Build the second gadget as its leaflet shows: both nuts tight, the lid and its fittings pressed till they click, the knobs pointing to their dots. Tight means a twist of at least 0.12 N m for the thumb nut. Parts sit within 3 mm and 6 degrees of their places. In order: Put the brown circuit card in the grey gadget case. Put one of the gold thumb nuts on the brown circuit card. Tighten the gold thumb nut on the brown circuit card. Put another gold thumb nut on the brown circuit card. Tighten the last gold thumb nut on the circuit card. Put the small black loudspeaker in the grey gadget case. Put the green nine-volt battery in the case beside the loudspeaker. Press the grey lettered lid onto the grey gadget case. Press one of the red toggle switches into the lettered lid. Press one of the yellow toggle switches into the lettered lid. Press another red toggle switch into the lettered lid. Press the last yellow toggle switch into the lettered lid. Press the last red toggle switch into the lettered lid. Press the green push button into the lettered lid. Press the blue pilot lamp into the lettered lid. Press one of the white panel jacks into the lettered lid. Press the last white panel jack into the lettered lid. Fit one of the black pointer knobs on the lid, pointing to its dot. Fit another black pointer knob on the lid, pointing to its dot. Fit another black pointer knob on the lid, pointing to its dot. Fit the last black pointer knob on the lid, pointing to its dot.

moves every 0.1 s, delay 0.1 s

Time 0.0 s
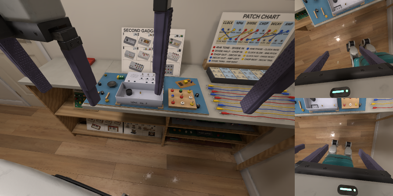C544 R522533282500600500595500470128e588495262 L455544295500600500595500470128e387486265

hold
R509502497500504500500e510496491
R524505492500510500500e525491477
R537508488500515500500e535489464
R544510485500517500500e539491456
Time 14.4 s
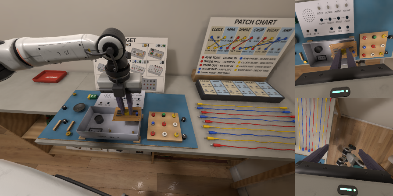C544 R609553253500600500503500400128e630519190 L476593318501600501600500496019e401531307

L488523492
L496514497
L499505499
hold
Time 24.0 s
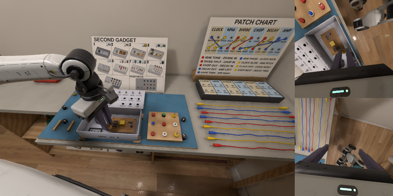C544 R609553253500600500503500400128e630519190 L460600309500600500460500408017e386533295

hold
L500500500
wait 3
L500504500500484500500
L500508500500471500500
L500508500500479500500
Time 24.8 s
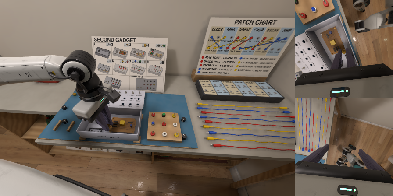C544 R609553253500600500503500400128e630519190 L460602309500600500482500402017e386534295

L500507500
L500508500
L500507500
L500504500
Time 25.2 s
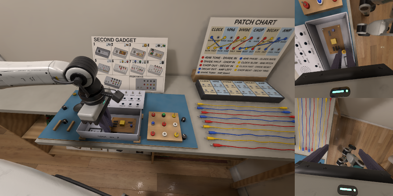C544 R609553253500600500503500400128e630519190 L460605309500600500488500401017e386535295

hold
hold
L500501500500523500500e501495500
L500501500500546500500
L500501500500554500500
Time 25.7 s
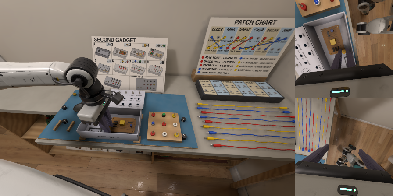C544 R609553253500600500503500400128e630519190 L460605309500600500474500403017e386534296

L500501500500555500500
L500501500501555500500
L500501500501555500500
L500501500500555500500e501497500
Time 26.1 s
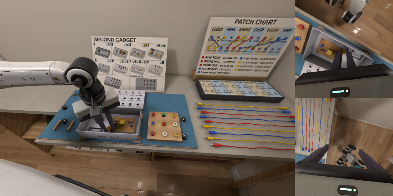C544 R609553253500600500503500400128e630519190 L460605309500600500407500463017e386535296

L500501500500555500500
L500501500500555500500
L500501500500555500500
L501501500500555500500
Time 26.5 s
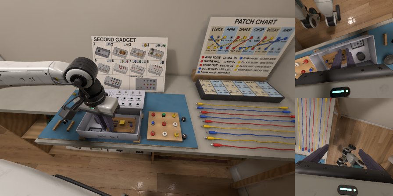C544 R609553253500600500503500400128e630519190 L460605309500600500410500544017e386534295

L501501500500555500500
L500501500500554500500e501498500
L500500500500554500500
L500500500500555500500
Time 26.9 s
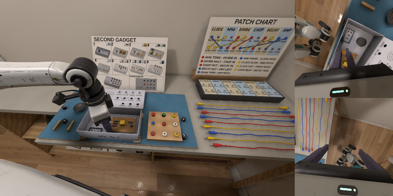C544 R609553253500600500503500400128e630519190 L460605309500600500462500593017e386534295

L500500500500555500500
L500500500500554500500e501497500
L500500500500554500500
L500500500500555500500
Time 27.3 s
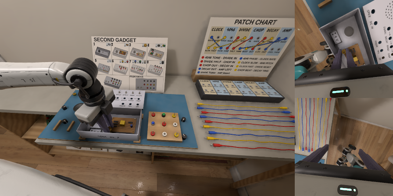C544 R609553253500600500503500400128e630519190 L460605309500600500543500590017e386534295

L500500500500555500500
L500500500500554500500
L500500500500554500500
L500500500500554500500e500497500
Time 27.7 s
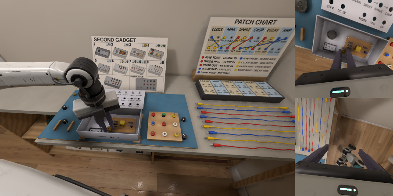C544 R609553253500600500503500400128e630519190 L460605309500600500596500529017e386535295

L500500500500555500500
L500500500500555500500
L500500500501554500500
L500500500501554500500
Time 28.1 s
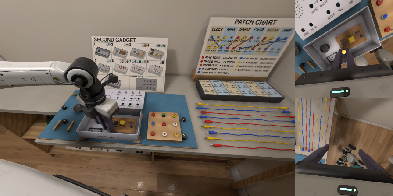C544 R609553253500600500503500400128e630519190 L460605309500600500586500448017e386534296

L500500500500551500500e500499500
L500500500500532500500
hold
hold
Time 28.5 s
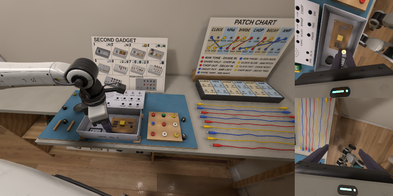C544 R609553253500600500503500400128e630519190 L460606309500600500534500406017e386535296

L500500500500500500500
hold
L500500500500500500515
L500500500500500500505
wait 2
L500500500500497500500
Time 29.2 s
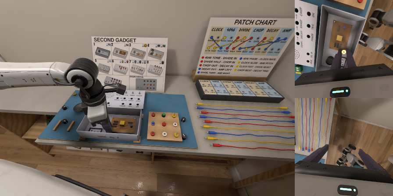C544 R609553253500600500503500400128e630519190 L460605309500600500532500405029e386535296

L500500500500479500500
L500500500500459500500
L500500500500450500500e501497500
L500500500500449500500
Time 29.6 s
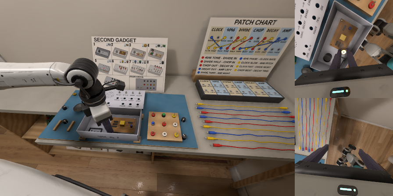C544 R609553253500600500503500400128e630519190 L460605309500600500568500427022e386534296

L500500500500449500500
L499500500500449500500
L500500500500449500500
L500500500500449500500
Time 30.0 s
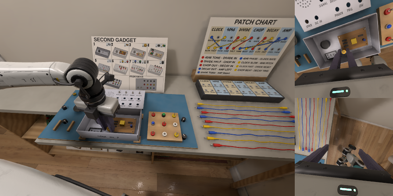C544 R609553253500600500503500400128e630519190 L460605309500600500600500496022e386535296

L500500500500449500500e500498500
L500500500500449500500
L500500500500449500500
L500501500500449499500
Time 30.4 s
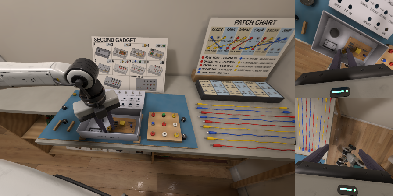C544 R609553253500600500503500400128e630519190 L460605309499600500574500567022e386535296

L500500500500449499500e499497498
L500500500500449500500
L500500500500449500500
L500500500500449500500
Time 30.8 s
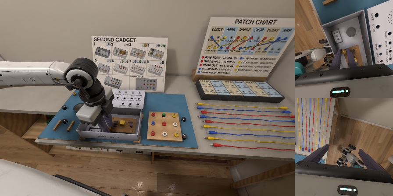C544 R609553253500600500503500400128e630519190 L460605309500600500515500599022e386534296

L500500500500449500500
L500500500500449500500
L500500500500449500500e500499500
L500500500500449500500
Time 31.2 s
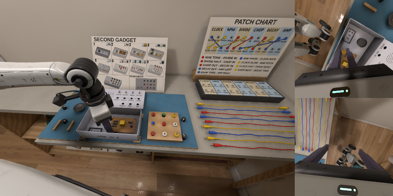C544 R609553253500600500503500400128e630519190 L460605309500600500433500575022e386534296

L500500500500449500500
L500500500500449500500e499498499
L500500500500449500500
L500499500500449500500
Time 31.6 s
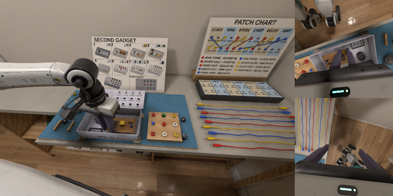C544 R609553253500600500503500400128e630519190 L460605309500600500400500506022e386534296

L500500500500449500500
L500500500500449500500
L500500500500449500500e500498500
L500500500500449500500
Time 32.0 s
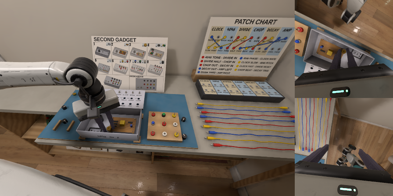C544 R609553253500600500503500400128e630519190 L460605309500600500425500434022e386534295

L500500500500449500500
L500501500500453500500
L500500500500471500500
L500500500500490500500
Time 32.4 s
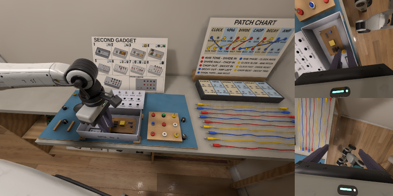C544 R609553253500600500503500400128e630520190 L460606309500600500486500401022e386535295

hold
hold
L500500500499500500478
hold
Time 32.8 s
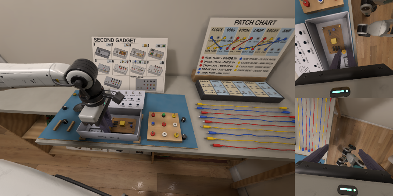C544 R609553253500600500503500400128e630520190 L460606309500600500490500400022e386535295

hold
hold
L500500500
hold
L500500500501504500500
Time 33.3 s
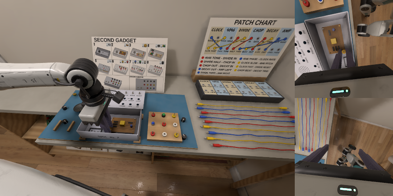C544 R609553253500600500503500400128e630520190 L460606309500600500490500400016e386535295

L500500500501522500500e501497500
L500500500500541500500
L500500500500549500500
L500500500500551500500
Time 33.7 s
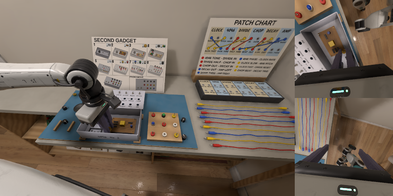C544 R609554253500600500503500400128e630520190 L460606309500600500450500413016e386535295

L500500500500551500500
L500500500500551500500e501498500
L500500500500551500500
L500500500500551500500
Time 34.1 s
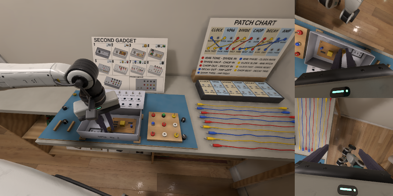C544 R609553253500600500503500400128e630520190 L460606309500600500404500473016e386535296

L500500500500551500500
L500500500500551500500e501497500
L500500500500551500500
L500500500500551500500
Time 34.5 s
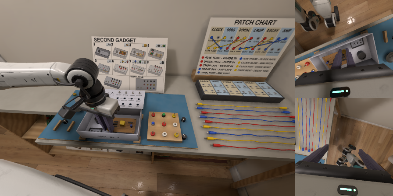C544 R609553253500600500503500400128e630519190 L460605309500600500413500549016e386534296

L500500500500551500500
L500500500500551500500
L500500500500551500500e500498500
L500500500500551500500
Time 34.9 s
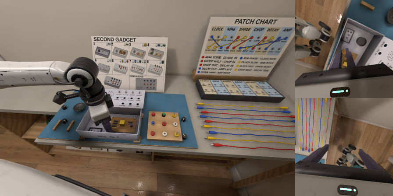C544 R609552253500600500503500400128e630519190 L460605309500600500472500596016e386534296

L500500500500552500500
L500500500500552500500
L500499500500551500500
L500499500500551500500e498498499
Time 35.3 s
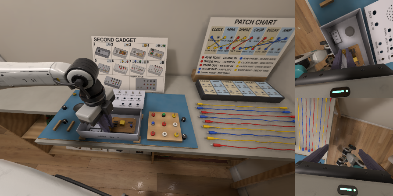C544 R609553253500600500503500400128e630519190 L460605309500600500549500587016e386535296

L500499500500551500500
L500500500500551500500
L500500500500551500500
L500499500500551500500e501498500
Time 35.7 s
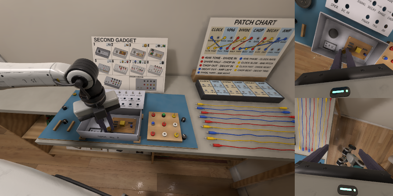C544 R609553253500600500503500400128e630520190 L460606309500600500596500528016e386535296

L500499500500551500500
L500499500500551500500
L500500500500551500500
L500500500500551500500e501497500
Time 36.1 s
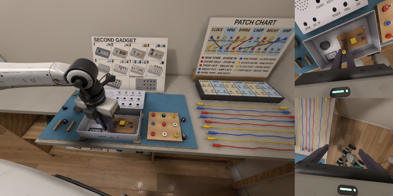C544 R609553253500600500503500400128e630519190 L460606309500600500588500453016e386535295

L500499500500551500500
L500499500500548500500
L500499500500530500500
hold
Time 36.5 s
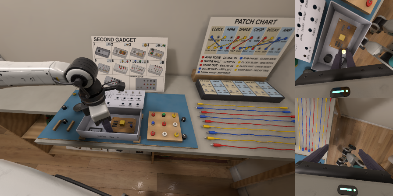C544 R609553253500600500503500400128e630519190 L460605309500600500535500406016e386534295

hold
hold
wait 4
L500499500501500500515
L500499500501500500506
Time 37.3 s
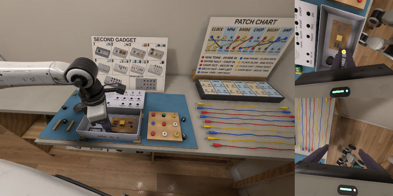C544 R609553253500600500503500400128e630519190 L460605309500600500532500405016e386534295

L500499500500500500500
hold
hold
hold
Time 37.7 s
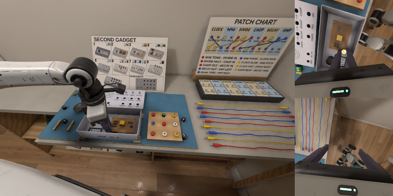C544 R609553253500600500503500400128e630519190 L460605309500600500532500405022e386534295

L500500499500489500500
L500500499500468500500
L500500500500453500500
L500500500500449500500e500498500
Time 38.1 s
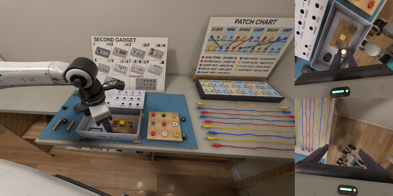C544 R609553253500600500503500400128e630519190 L460605309500600500560500420022e386534295

L500500500500449500500
L500500500500449500500
L500500500500449500500
L500500500500449500500e500497500
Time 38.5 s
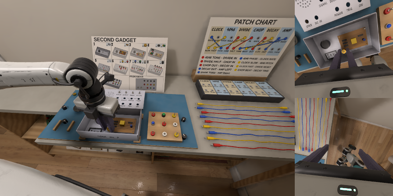C544 R609553253500600500503500400128e630519190 L460605309500600501599500486022e386534296

L500500500500449500500
L500500500500449500500
L500500500499449499500
L500500500500449499500
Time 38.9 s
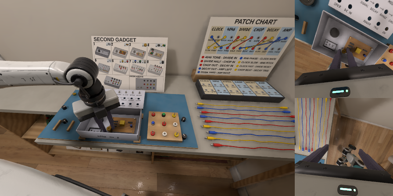C544 R609553253500600500503500400128e630519190 L460605309500600500574500567022e386534296

L500500500500448500500
L500500500500449500500e500498500
L500500500500449500500
L500500500500449500500
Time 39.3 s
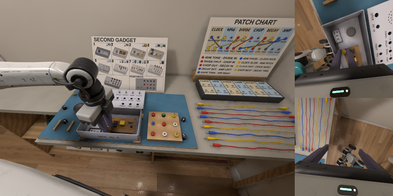C544 R609553253500600500503500400128e630520190 L460605309500600500515500599022e386535296

L500501500500449500500
L500500500500449500500e501499500
L500500500500449500500
L500499500500449500500
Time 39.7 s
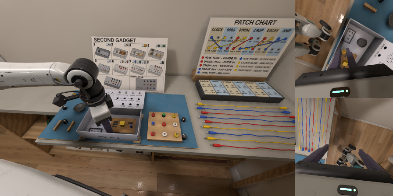C544 R609553253500600500503500400128e630519190 L460605309500600500441500581022e386535296

L500500500500449500500
L500500500500449500500e501498500
L500500500500449500500
L500500500500449500500
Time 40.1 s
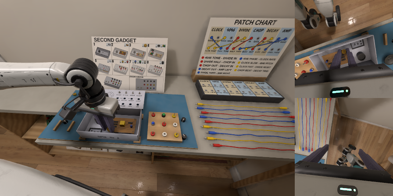C544 R609553253500600500503500400128e630520190 L460605309500600500400500506022e386535295

L500500500500449500500
L500500500500448500500e502497500
L500500500500448501500
L500499500500449500500
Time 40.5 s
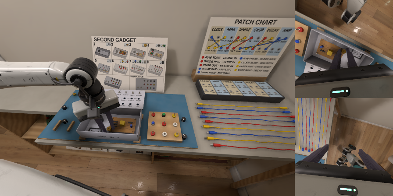C544 R609552253500600500503500400128e630519190 L460605309500600500425500433022e386533296

L500500500500449500500
L500501500500449500500
L501500500500461500500
L500500500500481500500
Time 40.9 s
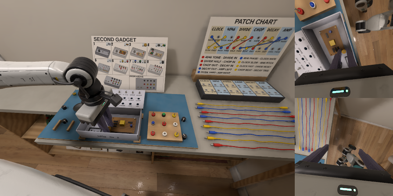C544 R609552253500600500503500400128e630519190 L460605309500600500487500401022e386534295

hold
hold
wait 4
L500501500
hold
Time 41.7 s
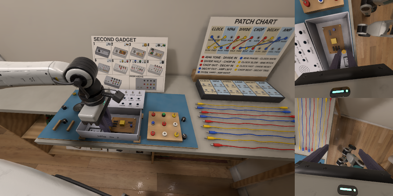C544 R609552253500600500503500400128e630519190 L460605309500600500491500400022e386534296

hold
hold
L500500500500500500478
hold
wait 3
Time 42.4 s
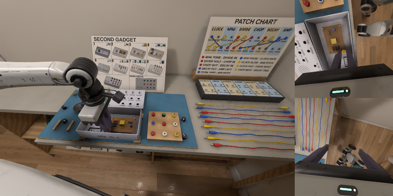C544 R609552253500600500503500400128e630519190 L460605309500600500491500400017e386534296

hold
L500500500500512500500
L500500500500533500500e500498500
L500500500500546500500
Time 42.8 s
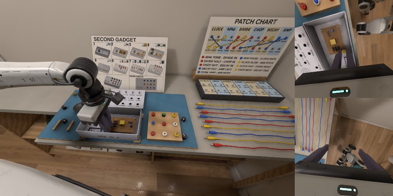C544 R609552253500600500503500400128e630519190 L460605309500600500476500403017e386534296

L500500500500550500500
L500500500500551500500
L500500500500551500500e501497500
L500500500500551500500
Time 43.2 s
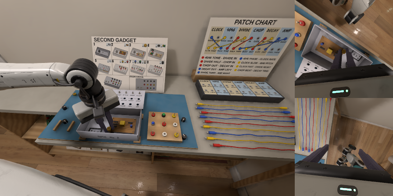C544 R609553253500600500503500400128e630519190 L460606309500600500416500446017e386535295

L500500500500552500500
L500500500500552500500
L500499500500551500500
L500499500500551500500e500498500
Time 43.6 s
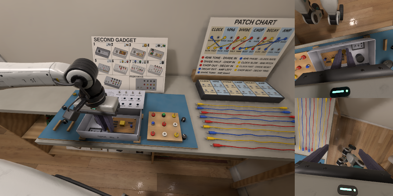C544 R609553253500600500503500400128e630519190 L460606309500600500405500531017e386535295

L500499500500551500500
L500500500500551500500
L500500500500551500500
L500499500500551500500
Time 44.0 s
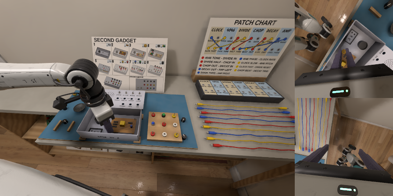C544 R609553253500600500503500400128e630520190 L460606309500600500446500584017e386535296

L500499500500552500500e501497500
L500499500500552500500
L500499500500551500500
L500499500500551500500
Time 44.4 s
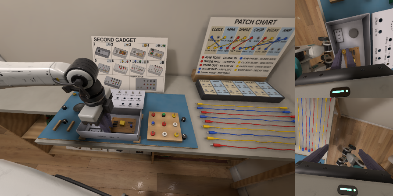C544 R609553253500600500503500400128e630519190 L460605309500600500521500598017e386534296

L500500500500551500500
L500499500500551500500e500498500
L500499500500551500500
L501499500500551500500
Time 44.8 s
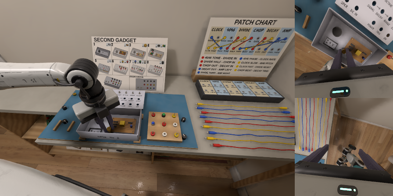C544 R609553253500600500503500400128e630520190 L460606309500600500589500546017e386535296

L500500500500551500500
L500500500500552500500e499497499
L500499500500552500500
L500499500500551500500
